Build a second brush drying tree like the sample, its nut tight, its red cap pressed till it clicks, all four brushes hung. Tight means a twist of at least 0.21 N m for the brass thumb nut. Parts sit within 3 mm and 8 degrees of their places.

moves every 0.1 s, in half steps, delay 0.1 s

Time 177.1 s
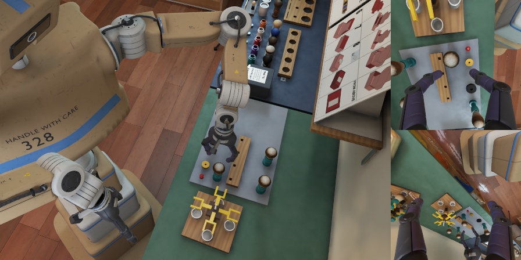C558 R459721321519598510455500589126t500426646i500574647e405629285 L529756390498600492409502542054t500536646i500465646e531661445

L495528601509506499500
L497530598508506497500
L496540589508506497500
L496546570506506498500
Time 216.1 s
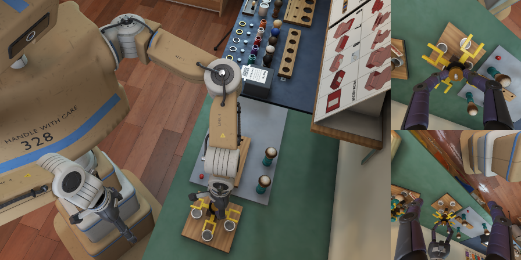C558 R459721321519598510455500589126t500426646i500574647e405628285 L525750338500600500491500600023t500520646i500480646e523656386

L496496501500618500500i500513496
L497496499500616500500
L497496499500616500500
L496496501500616500500
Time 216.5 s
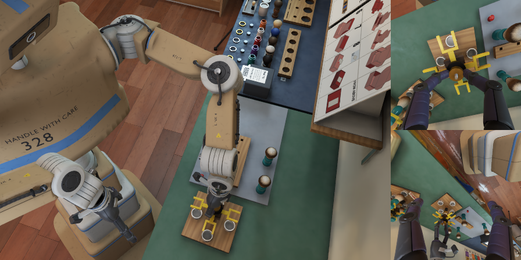C558 R459720321519598510455500589126t500426646i500574647e405629285 L525750338500600500572500570023t500521646i500481646e522651384

L497496499500618500500e499498496
L497496499500618500500
L497496499500616500500e501502497
L497496499499616498500e499504498
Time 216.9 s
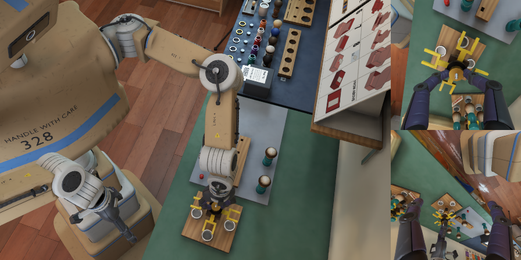C558 R459721321519598510455500589126t500426646i500574647e405628285 L525750338500600500597500478023t500521646i500481646e521650384

L497496499500616500500e502504499
L496496501500616500500
L494496499500616500500e497504495
L494496499500616500500e502506499
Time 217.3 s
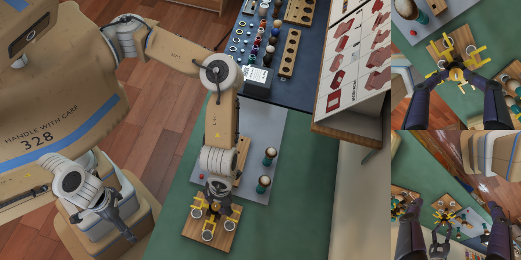C558 R459721321519598510455500589126t500426646i500574647e405628285 L525750338500600500554500416023t500521646i500481646e521650384

L494496499498616501500e499504498
L494496499498616501500e498500497
L494496499500616500500e501504497
L494496499499616498500e498508497
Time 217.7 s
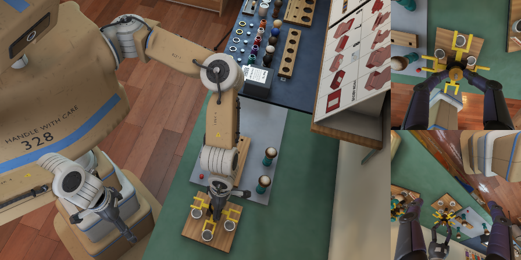C558 R459721321519598510455500589126t500426646i500574647e405628285 L525750338500600500469500405023t500520646i500480647e522650384

L496496501500618500500
L494496502500618500500e497500495
L494496502500614500500
L494496502500598500500
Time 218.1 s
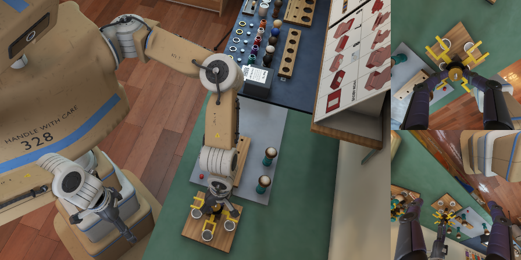C558 R459721321519598510455500589126t500426646i500574647e405629285 L525750338500600500407500463023t500520646i500480647e521649383

L494496502500574500500
L496496501500540500500
hold
hold
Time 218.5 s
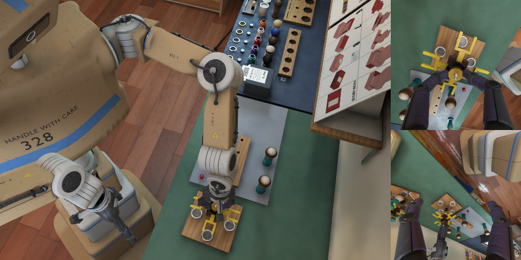C558 R459721321519598510455500589126t500426646i500574647e405628285 L525750338500600500400500498023t500520645i500480647e520647383

Lt500494498i500511496
L497496502500494500500t500498499i500504499
L497496502500484500500t500501500i500499500
L496496501500472500500t500503500i500497500
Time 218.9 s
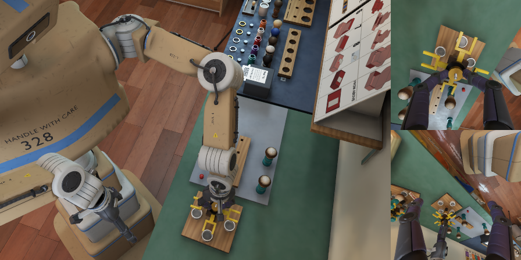C558 R459721321519598510455500589126t500426646i500574647e405628285 L525750338500600500400500492025t500521646i500479647e521647383

L497498502500448500500t500505500i500495500
L497498502500424500500t500504500
L497498502500404500500
L497498502500396500500
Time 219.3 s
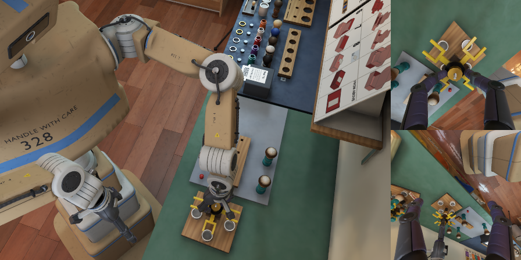C558 R459721321519598510455500589126t500426646i500574647e405628285 L525750338500600500418500443034t500525646i500474647e522651384

L498496501500390500500t500501500
L498496501500392500500
L497498502500392500500
L496496501500392500500
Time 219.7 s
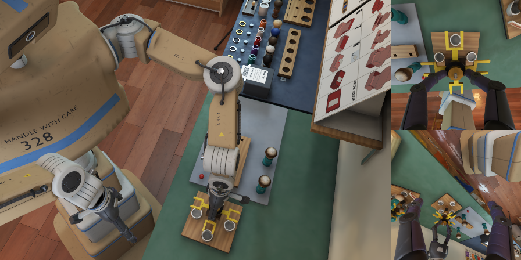C558 R459721321519598510455500589126t500426646i500574647e405629285 L525750338500600499498499400035t500526646i500474647e523655386

L496496501502392499500
L497498502502392499500e496510493
L496498501500392500500
L496496501500390500500e497502495
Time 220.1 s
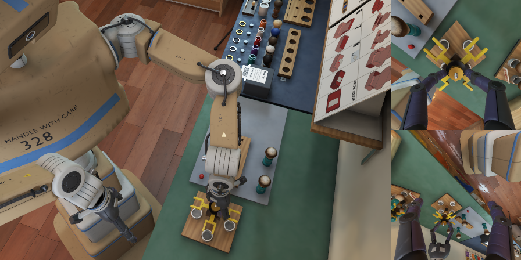C558 R459720321519598510455500589126t500426646i500574647e406628285 L525750338500600500564500423036t500526646i500474647e524658387

L498496501500390500500e496492493
L498496501500392500500
L496496501500394500500e497504492
L497498502502392499500e493498493
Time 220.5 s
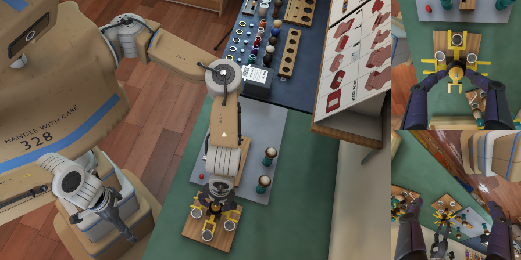C558 R459721321519598510455500589126t500426646i500574647e405628285 L525750338500600500600500495036t500526646i500474647e524658387

L496496501500390500500e496496493
L497496502500392500500e496500498
L497498502500390500500e497502495
L498498501500392500500e497504492
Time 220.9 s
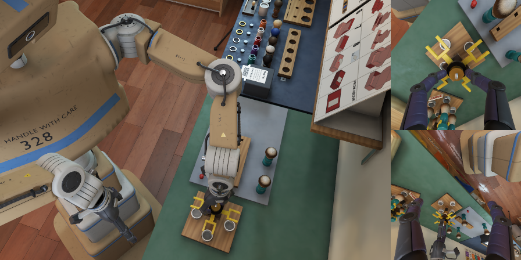C558 R459721321519598510455500589126t500426646i500574647e405628285 L525750338500600500571500570036t500526646i500474647e523657386

L498496501500392500500e497502495
L496496501500390500500e497504495
L496496501500390500500e495498496
L497498502500390500500
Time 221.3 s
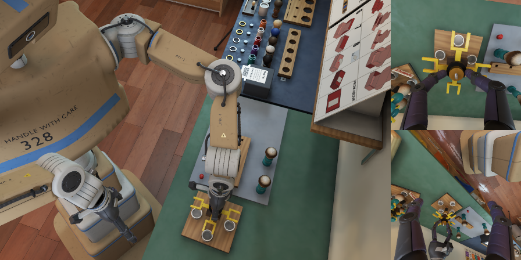C558 R459721321519598510455500589126t500426646i500574647e405629285 L525750338500600500487500599036t500526646i500474647e523657386

L497496502500392500500e498502497
L497496502500394500500
L496496501500408500500
L497498502500428500500e498508497
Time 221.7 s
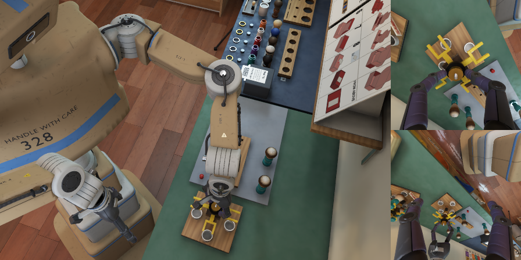C558 R459721321519598510455500589126t500426646i500574647e405629285 L525750338499600500424499565036t500526646i500474647e523659387

L498496501500462500500
hold
L496498501499498498500
hold
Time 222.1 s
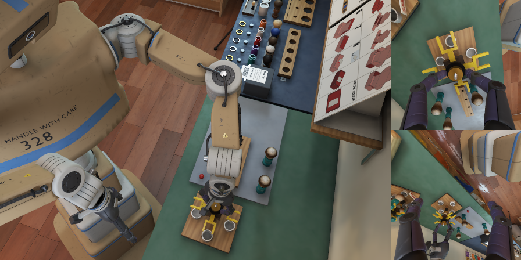C558 R459721321519598510455500589126t500426646i500574647e405628285 L525750338500600500417500555036t500526646i500474647e523659387

hold
L497496502500504500500t500496501i500506500
hold
L497496502500506500500t500496500i500506499
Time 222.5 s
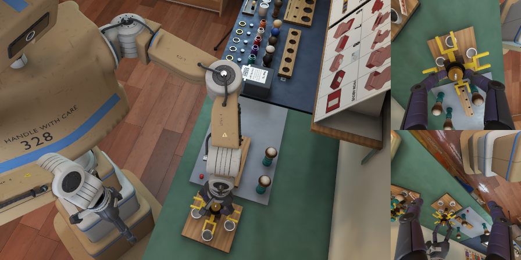C558 R459721321519598510455500589126t500426646i500574647e405628285 L525750338500600500418500557029t500523646i500478647e524659387

L496496501500512500500t500494500i500506500
L496496501500522500500t500494500i500501500
L496496501500538500500t500499500i500502500
L497498502500562500500t500497498i500507497
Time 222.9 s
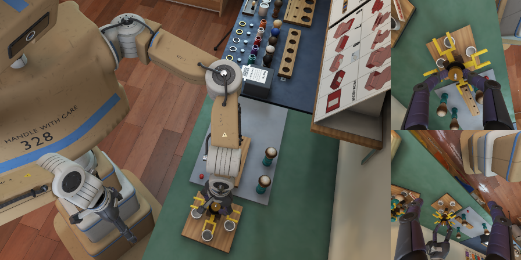C558 R459721321519598510455500589126t500426646i500574647e405628285 L525750338500600500429500571025t500520647i500478648e524658387

L498498501500584500500t500494497i500513495
L497496499500602500500t500491496i500516494
L497496502500612500500t500491497i500515495e494478487
L497496502500614500500
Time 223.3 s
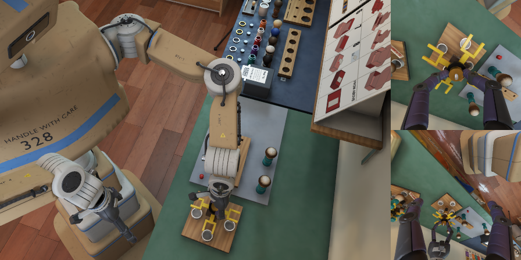C558 R459721321519598510455500589126t500426646i500574647e405628285 L525750338499600500505500600024t500520646i500480647e523655386

L497496502499616498500
L497496499499616498500
L497496499500618500500
L497496499502616499500e492494488
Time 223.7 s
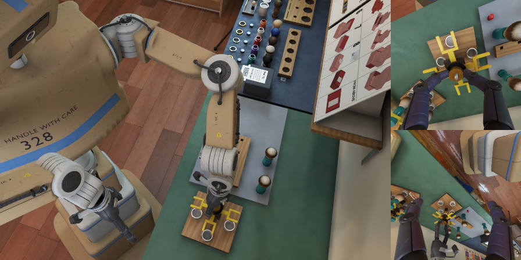C558 R459721321519598510455500589126t500426646i500574647e405628285 L525750338500600500574500568024t500521646i500480647e522651384

L497496499500616500500
L497496499500616500500e496498493
L497496499499616498500e498504497
L496496498499616498500e497502495
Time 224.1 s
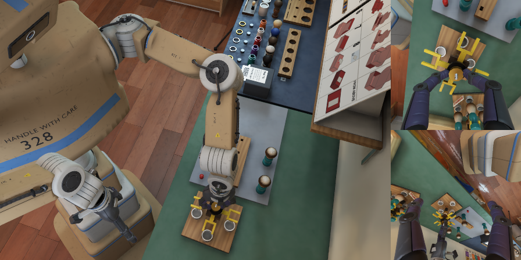C558 R459721321519598510455500589126t500426646i500574647e405628285 L525750338500600500599500487024t500521646i500480647e522650384

L496496498499618498500e498506497
L496496498500618500500e501506497
L494496499500614500500
L494496499499618498500e498500497
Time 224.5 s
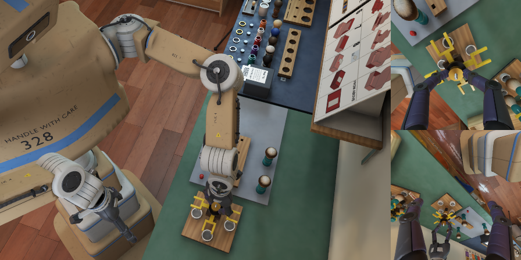C558 R459721321519598510455500589126t500426646i500574647e405628285 L525750338500600500552500415024t500521646i500480647e521650384

L496496501499618498500e499506498
L496496501500618500500e502504499
L496496501500616500500
L496496501500618500500e497502495
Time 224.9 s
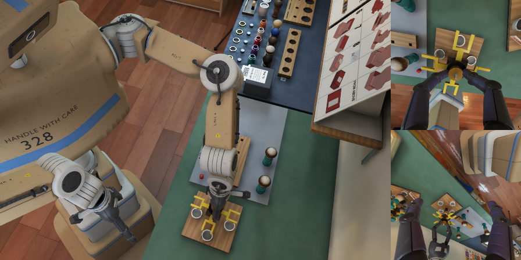C558 R459721321519598510455500589126t500426646i500574647e405628285 L525750338500600500467500406024t500520646i500480647e521649384

L496496501498616501500e500510500
L496496501498618501500
L496496501500612500500
L496496501500598500500
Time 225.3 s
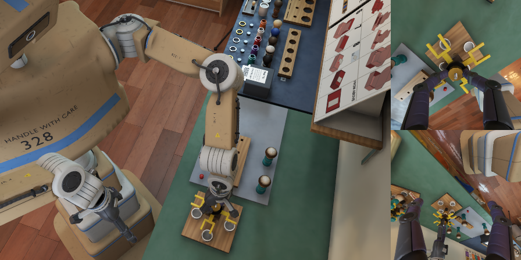C558 R459721321519598510455500589126t500426646i500574647e405628285 L525750338500600501404500474024t500520646i500479647e521648383

L496496501498574501500
L496494501498540501500
hold
L496496501500502500500
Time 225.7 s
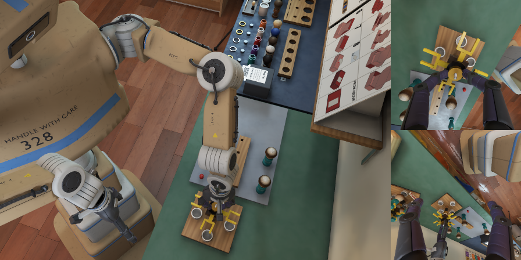C558 R459721321519598510455500589126t500426646i500574647e405628285 L525750338500600500400500499024t500520646i500479647e520646382

hold
Lt500493498i500513496
L496496501500498500500t500497499i500505498
L496496501500494500500t500501500i500499500
L496496501500486500500t500503500i500497500
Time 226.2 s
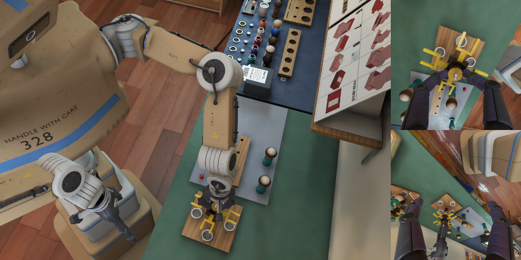C558 R459721321519598510455500589126t500426646i500574647e405628285 L525750338500600500400500498025t500520646i500478647e520646382

L498496501500476500500t500505500i500496500
L498496501500452500500t500506500i500495500
L497496502500428500500i500497500
L497498502500410500500i500499499
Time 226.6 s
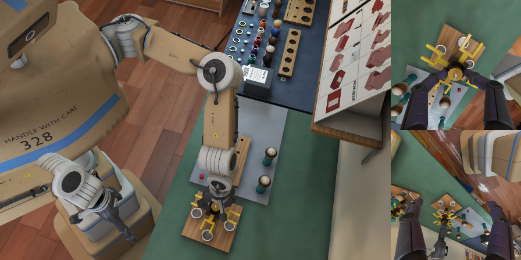C558 R459721321519598510455500589126t500426646i500574647e405628285 L525750338500600500404500471035t500525646i500474647e521648383

L498498501500396500500
L497498502500392500500
L497496502502392499500
L497496502502392499500
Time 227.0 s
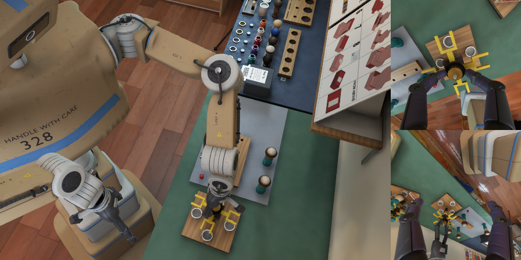C558 R459721321519598510455500589126t500426646i500574647e405628285 L525750338500600499453499412036t500527646i500474646e523653385

L497498502500392500500
L497498502500392500500
L496496501500392500500
L496496501500392500500e498508494
